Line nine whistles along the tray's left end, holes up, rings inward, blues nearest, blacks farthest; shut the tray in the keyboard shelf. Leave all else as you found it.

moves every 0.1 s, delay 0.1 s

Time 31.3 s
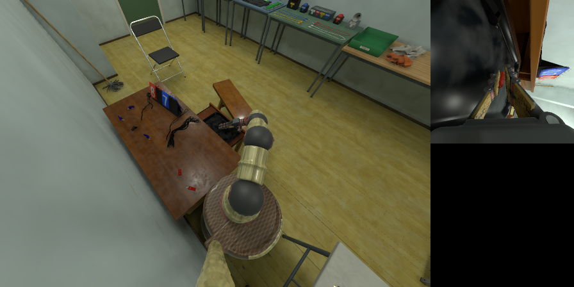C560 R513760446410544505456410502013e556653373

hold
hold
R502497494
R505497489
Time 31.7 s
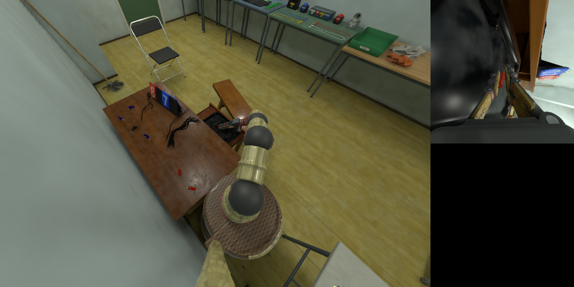C560 R513760446410544505456410502013e556653373

R509496484
R510496483500500500517
R508491486
R504483491
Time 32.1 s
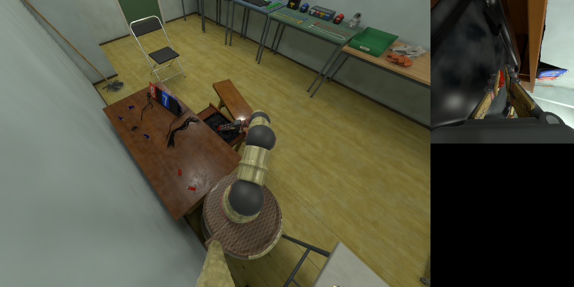C560 R517759440410544506456410502013e559648371

R501469492500499497500
R498458487501499495528
R492450480501498491500
R486449474500497488500
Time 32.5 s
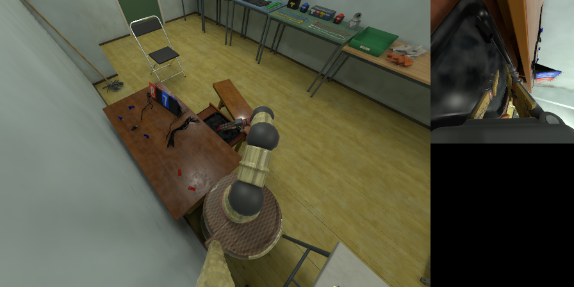C560 R517747436412548506452412501026e557628368

R479453468500496486500
R474462460500496485500
R468473453500496485500
R464481448500495485500
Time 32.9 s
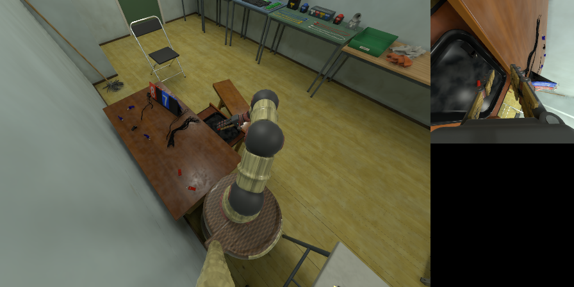C560 R509731423423564504436423499041e546598359

R461487444499495485500
R461489443499495485500
R461489443499495485500
R461489443499494485500
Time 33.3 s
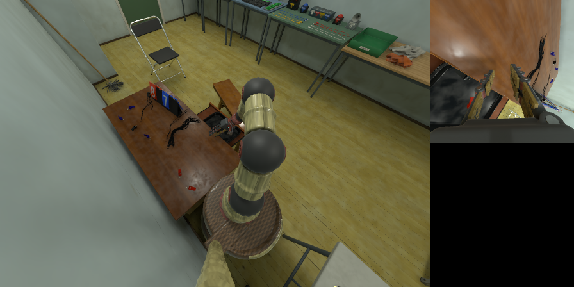C560 R494726402439579500421439495041e531580345

R461488443499495485500
R461489443499495485500
R462489443498495485500
R461489444498495485500
